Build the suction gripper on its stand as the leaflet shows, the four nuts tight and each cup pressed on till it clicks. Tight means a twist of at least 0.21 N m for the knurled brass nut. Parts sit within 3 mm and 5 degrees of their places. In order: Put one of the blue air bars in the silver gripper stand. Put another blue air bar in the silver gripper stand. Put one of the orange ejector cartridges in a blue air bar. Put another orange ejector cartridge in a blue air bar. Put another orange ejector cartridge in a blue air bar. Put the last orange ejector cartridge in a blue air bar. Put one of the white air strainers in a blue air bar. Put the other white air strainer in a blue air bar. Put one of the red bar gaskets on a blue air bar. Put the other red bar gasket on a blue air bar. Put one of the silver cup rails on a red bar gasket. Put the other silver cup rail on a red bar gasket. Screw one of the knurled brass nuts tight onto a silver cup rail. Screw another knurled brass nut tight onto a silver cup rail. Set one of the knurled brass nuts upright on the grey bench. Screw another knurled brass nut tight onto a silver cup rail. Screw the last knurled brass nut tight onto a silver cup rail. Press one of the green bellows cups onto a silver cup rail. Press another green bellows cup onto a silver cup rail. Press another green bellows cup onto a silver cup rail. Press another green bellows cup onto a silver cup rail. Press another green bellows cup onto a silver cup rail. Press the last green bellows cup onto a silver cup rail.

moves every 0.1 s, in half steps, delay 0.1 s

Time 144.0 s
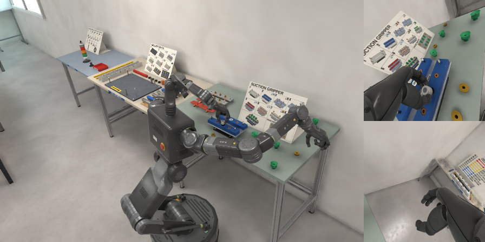C533 R647747541500600500593500462046t515516624i523577625m506578626r490540566l478539560e558720512 L543778659500600500400500498019t515471624i524437625m506436625r490458556l478459551e476732727

L498502499
L498502499
L498504500
L496504501
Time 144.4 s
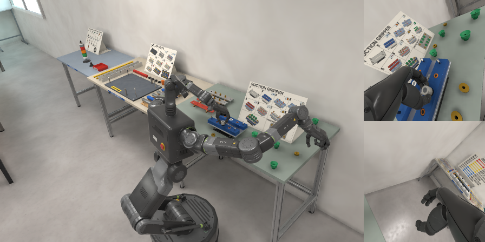C533 R647747541500600500593500462046t515516624i523577625m506578626r490540566l478539560e558720512 L543778659501600502400501498019t515471624i524437625m506436625r490458556l478459551e476732726

L496504501
hold
L498502500t502491498r500499499l500499499
L498504500
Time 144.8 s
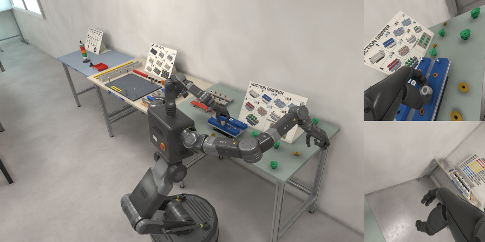C533 R647747541500600500593500462046t515516624i523577625m506578626r490540566l478539560e558720512 L543779659501600502400501498019t515471624i524437625m506436625r490458556l478459551e476733726

L498506500
L496506501
hold
hold
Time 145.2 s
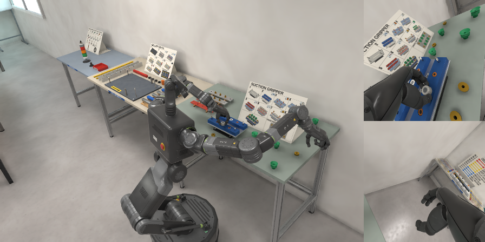C533 R647747541500600500593500462046t515516624i523577625m506578626r490540566l478539560e558720512 L543781659501600501400501498019t516471624i524437625m506436625r490457556l478458551e476734726

hold
L498494500t500495499i500502499m500502499
L498492500t500499500i500501500m500501500
L498490500t500501500i500499500m500499500
L498490500t500502500i500498500m500498500
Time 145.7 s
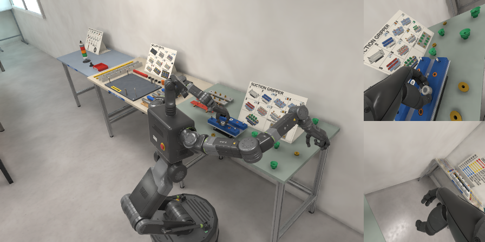C533 R647747541500600500593500462046t515516624i523577625m506578626r490540566l478539560e558720512 L543780659501600501400501498020t516471625i524436625m506436625r490457556l478458551e476734726

L498484500t500502500i500497500m500497500
L496476501t500503500i500497500m500497500e500480498
L497454503500498500500t500507500i500492500m500492500r500501502l500501501
L495434512500496500500t499512500i500488500m500488500r500502506l501503503
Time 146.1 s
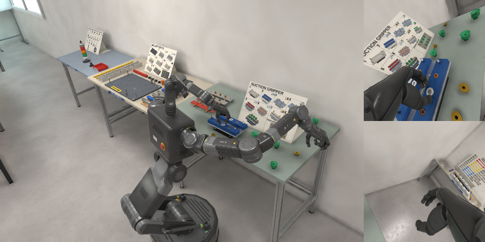C533 R647747541500600500593500462046t515516624i523577625m506578626r490540566l478539560e558720512 L543778659501600501400501498026t516474625i524433625m506433626r490457556l478458551e476732726

L482432543500490500500t499512500i500488500m500487500r500502504l501503505
L469446584498482500500i500492500m500492500r500503504l501502506
L458478615498476500500r500502504e401498540
L454508626500474500500
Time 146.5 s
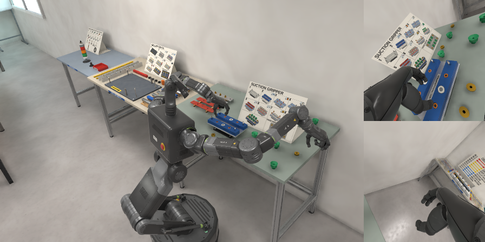C533 R648747541500600500593500462046t515516624i523577625m506578626r490540566l478539560e558720512 L540765667501600501400501490051t515486625i524421625m506420626r490459561l478461555e468726729

L453526629500472502500l501500502
L455530628500470502500r500500502
L455530630500468500500l500500502
L453528630500466500500r500499501
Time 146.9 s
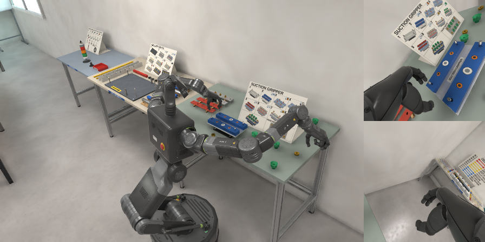C533 R647747541500600500593500463046t515516624i523577625m506578626r490540566l478539560e558720512 L531769694500600501404500471053t515488625i524420625m506419626r490461564l479461558e446731736

L451528631500468500500r500499501e405520500
L451530631500468500500e412512494
L453530630500470500500
L454530626500472502500
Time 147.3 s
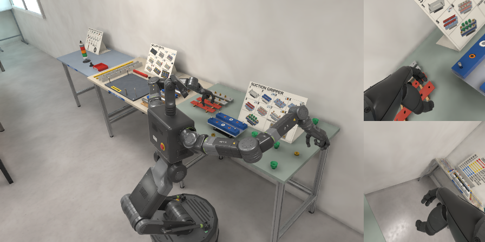C533 R647747541500600500593500463046t515516624i523577625m506578626r490540566l478539560e558720512 L522775721500600500414500450053t515488625i524420625m506419626r490460566l478461560e426736736

L459536613500478502500
L465538593500482500500
L475546559502488500500
L487546532502494500500
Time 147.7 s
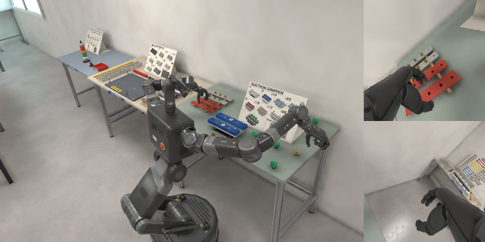C533 R647747541500600500593500462046t515516624i523577625m506578626r490540566l478539560e558720512 L513783744499600499423499436053t515488625i524420625m506419626r490460566l478461560e415739734

L496534509
L499520502
L500510498
L500506498
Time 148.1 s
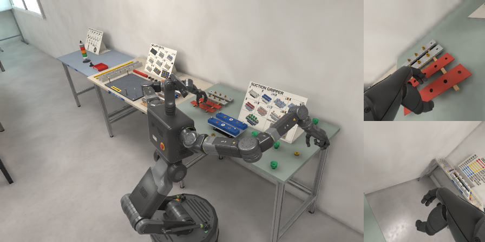C533 R647747541500600500593500462046t515516624i523577625m506578626r490540566l478539560e558720512 L512791748499600500425499434053t515488625i524420625m506419626r490460566l478461560e414740734

hold
L498500500
hold
hold
L500502500
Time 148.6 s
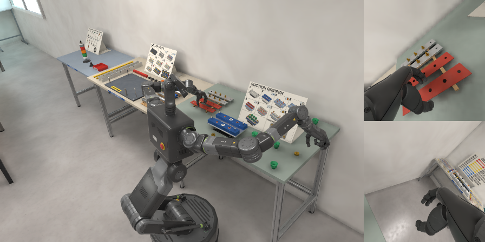C533 R647747541500600500593500462046t515516624i523577625m506578626r490540566l478539560e558720512 L512792748500600500425500434053t515488625i524420625m506419626r490460566l478461560e414740734

L502506500
L501512498
L500514498
L500518498
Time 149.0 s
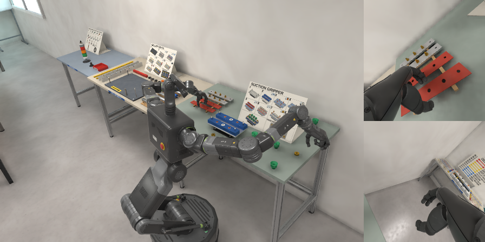C533 R647747541500600500593500462046t515516624i523577625m506578626r490540566l478539560e558720512 L512794748499600500425500434053t515488625i524420625m506419626r490460566l478461560e415741734

L498518500500500498500
L498514500
L498508500
hold
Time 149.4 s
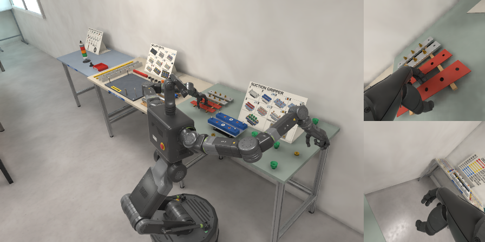C533 R647747541500600500593500462046t515516624i523577625m506578626r490540566l478539560e558720512 L512797748500600500425500434053t515488625i524420625m506419626r490460566l478461560e414742734

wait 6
L498498499t500495500i500505500m500505500
hold
Li500505500m500505500
Lt500496500i500505500m500506500
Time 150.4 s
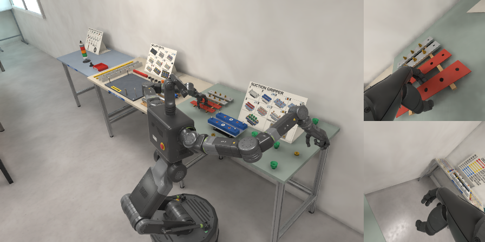C533 R647747541500600500593500462046t515516624i523577625m506578626r490540566l478539560e558720512 L512797748500600500425500434047t515485625i524423625m506423626r490460566l478461560e415742734

Lt500495500i500505500m500506500
Lt500499500i500505500m500506500
Lt500497499i499501500m500501499
Lt500494499m500501499r500500498l501499498
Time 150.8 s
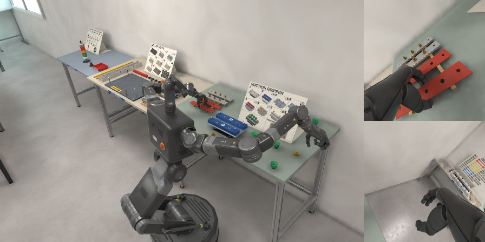C533 R647747541500600500593500462046t515516624i523577625m506578626r490540566l478539560e558720512 L512797748500600500425500434041t515483625i524427626m506427626r490460566l478461560e414742734

Lr500500497l501500497
Lt500493499i500503499m500503499
Lm500504499r500500497l500500498
hold
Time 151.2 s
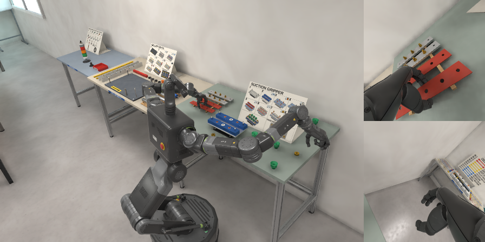C533 R647747541500600500593500462046t515516624i523577625m506578626r490540566l478539560e558720512 L512797748500600500425500434041t515482624i524427625m506426625r490460563l479461557e414742734

hold
Lr500499499l500499499
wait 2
L500470500
L500440498
L502412493
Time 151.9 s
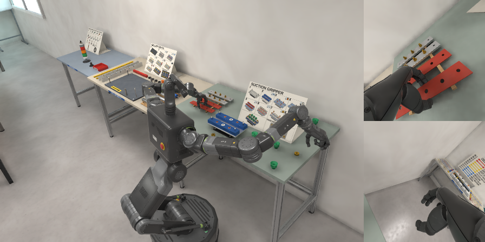C533 R647747541500600500593500462046t515516624i523577625m506578626r490540566l478539560e558720512 L512796748500600500425500434041t515482624i524427625m506427625r490459561l479460555e415741734

L508404482
L524408461e533474509
L535426440
L547450423
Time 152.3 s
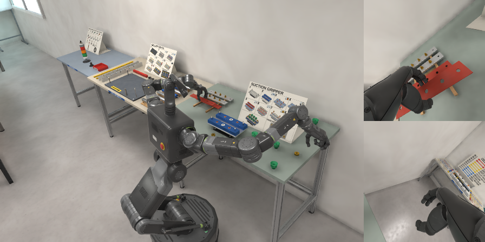C533 R647747541500600500593500462046t515516624i523577625m506578626r490540566l478539560e558720512 L515778744501600500425500434041t515482624i524427625m506427625r490459561l479460555e417738735

L552470416
L553484411
L555486411e587482502
L554490409e590480497
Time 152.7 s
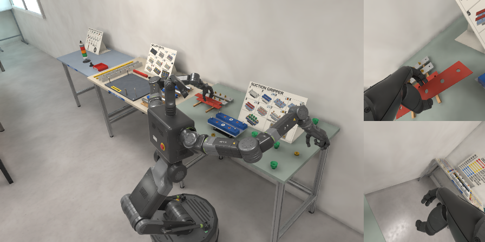C533 R647747541500600500593500462046t515516624i523577625m506578626r490540566l478539560e558720512 L525770727500600500425500434041t515482624i524427625m506427625r490459561l479460555e432734737

L554490409e596478489
L554490407e601478482
L554488409
L554490409
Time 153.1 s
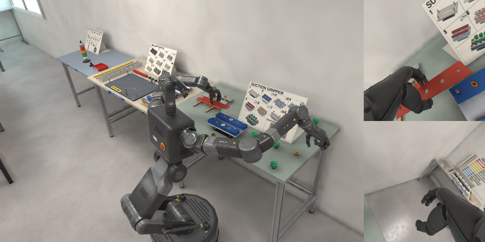C533 R648747541500600500593500462046t515516624i523577625m506578626r490540566l478539560e558720512 L537769708500600500425500434041t515482624i524427625m506427625r490459561l479460555e452730735

L554490409
L553492411
L553492411e591482450
L550498416e582484447
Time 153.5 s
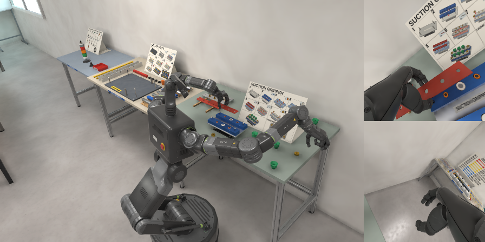C533 R648747541500600500593500462046t515516624i523577625m506578626r490540566l478539560e558720512 L549767689500600500425500434041t515482624i524427625m506427625r490459561l479460555e473727727

L542508424
L529524448
L514532474
L502530493498500499500
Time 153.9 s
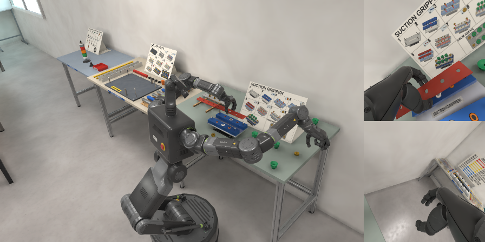C533 R648747541500600500593500462046t515516624i523577625m506578626r490540566l478539560e558720512 L558769674500600500425500434041t515482624i524427625m506427625r490459561l479460555e487726718

L498518499t501494499
L496510501
L498504500
L498502500
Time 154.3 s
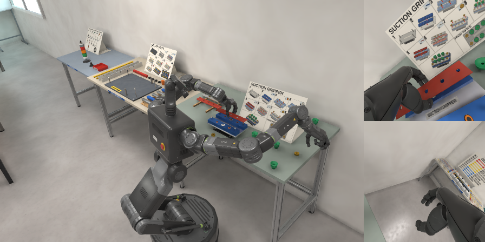C533 R647747541500600500593500463046t515516624i523577625m506578626r490540566l478539560e558720512 L559774673500600499425500434041t515482624i524427625m506427625r490459561l479460555e488729717

hold
hold
hold
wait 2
L498500500502500501500
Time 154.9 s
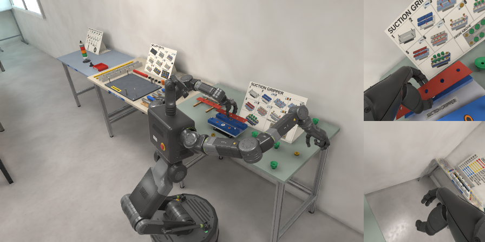C533 R647747541500600500593500462046t515516624i523577625m506578626r490540566l478539560e558720512 L559775673500600499425500434041t515482624i524427625m506427625r490459561l479460555e488729717

L499500502504500501500
L499500502
L496500501
L496504499
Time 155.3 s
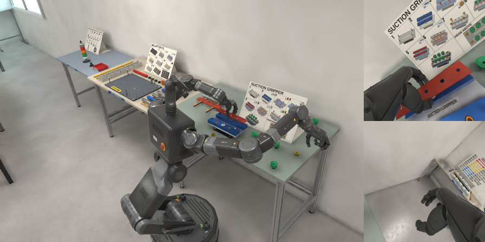C533 R648747541500600500593500462046t515516624i523577625m506578626r490540566l478539560e558720512 L559775673500600501425501434041t515482624i524427625m506427625r490459561l479460555e489729717

L496506501
L498508500
L498508500
L498506500
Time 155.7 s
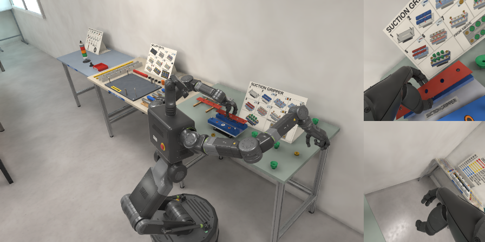C533 R647747541500600500593500462046t515516624i523577625m506578626r490540566l478539560e558720512 L559777673500600501425500434041t515482624i524427625m506427625r490459561l479460555e489730717

L498504500
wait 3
L496498501
hold
L496500501
L496506501
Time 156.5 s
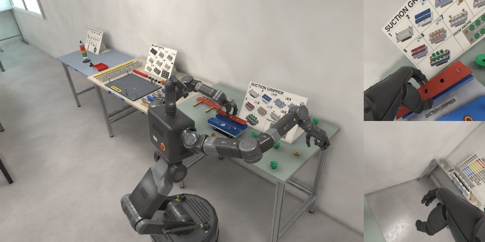C533 R647747541500600500593500462046t515516624i523577625m506578626r490540566l478539560e558720512 L559778673500600501425501434041t515482624i524427625m506427625r490459561l479460555e489730717

L496510501
L498510500
L498510500
L498510500
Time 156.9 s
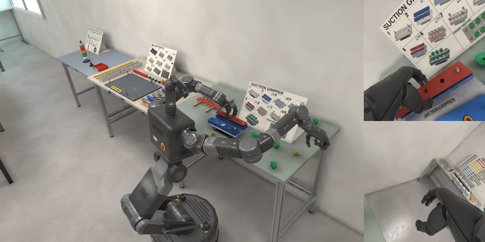C533 R647747541500600500593500462046t515516624i523577625m506578626r490540566l478539560e558720512 L559780673499600501425500434041t515482624i524427625m506427625r490459561l479460555e489732717

L496510501
L496506501
Le501496498
L498498500
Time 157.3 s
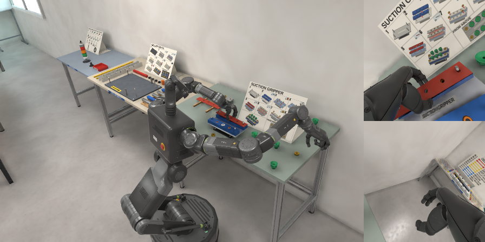C533 R647747541500600500593500462046t515516624i523577625m506578626r490540566l478539560e558720512 L559782673500600501425501434040t515482624i524427625m506427625r490459561l479460555e489733717

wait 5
Lt500496500i500501500m500502500
Lt500499500m500501500
Lt500501500i500499500m500499500
Lt500501500i500498500m500498500
Lt500502500i500497500m500498500
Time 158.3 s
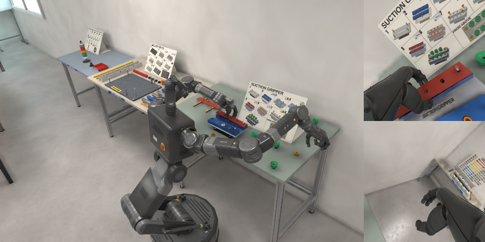C533 R647747541500600500593500463046t515516624i523577625m506578626r490540566l478539560e558720512 L559782673500600501425501434042t515484624i524427625m506427625r490459561l479460555e489732717

Lt500503500i500497500m500497500
Lt500504500i500495500m500494500r500500501l500500501
Lt500502500r500500502l500500502
Lt500501500i500496500r500501503
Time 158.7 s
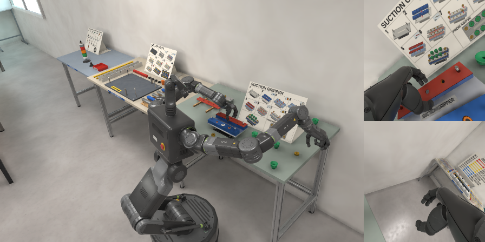C533 R647747541500600500593500462046t515516624i523577625m506578626r490540566l478539560e558720512 L559782673500600501425500434049t515486624i524423625m506423626r490459561l478460555e489732717

Li500498500r500501503l500500502
Lr500500502
Lr500500502
Ll501501502
hold
Ll500501501
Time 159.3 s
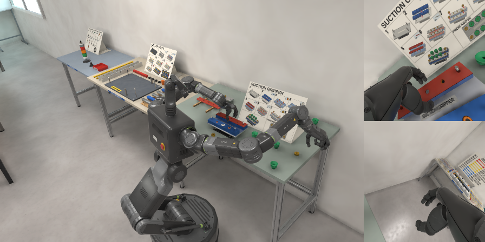C533 R647747541500600500593500462046t515516624i523577625m506578626r490540566l478539560e558720512 L559782673500600501425500434053t515487624i524419625m506419626r490460566l479460559e489732717

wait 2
L496492501
L496488501
L498482500
L498474500
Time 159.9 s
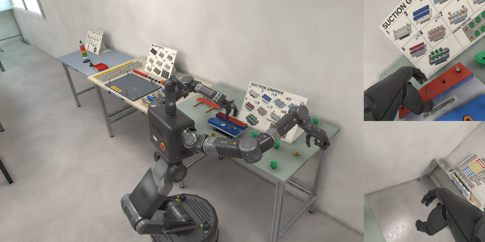C533 R647747541500600500593500462046t515516624i523577625m506578626r490540566l478539560e558720512 L559780673500600501425500434053t515487624i524419625m506419626r490460566l478461560e489731717

L497454503
L492436510
L482432543
L468444580
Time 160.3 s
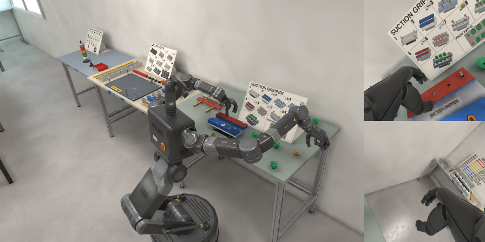C533 R648747541500600500593500462046t515516624i523577625m506578626r490540566l478539560e558720512 L559770674500600501425501434053t515487624i524419625m506419626r490460566l478461560e488728717

L454476610
L447506624
L446524628e396526554
L448526628e393524544
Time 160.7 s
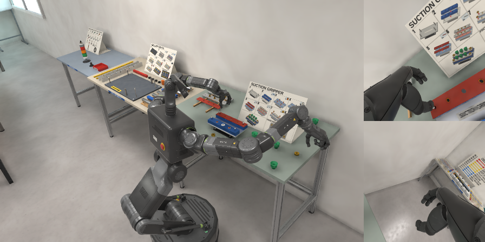C533 R647747541500600500593500463046t515516624i523577625m506578626r490540566l478539560e558720512 L550767697500600501425500434053t515487624i524419625m506419626r490460566l478461560e472728728

L448528626e393526536
L448528626e397528527
L448528626e405522516
L448526628500498498500
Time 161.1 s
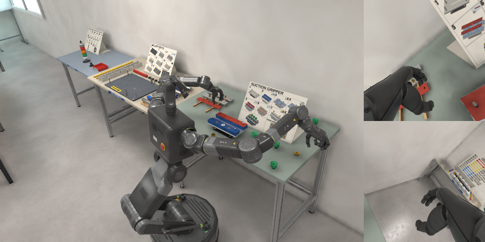C533 R647747541500600500593500462046t515516624i523577625m506578626r490540566l478539560e558721512 L539774723500600501425500434053t515487624i524419625m506419626r490460566l478461560e450733736

L448528626
L449532621
L456534609500500500500
L462538591
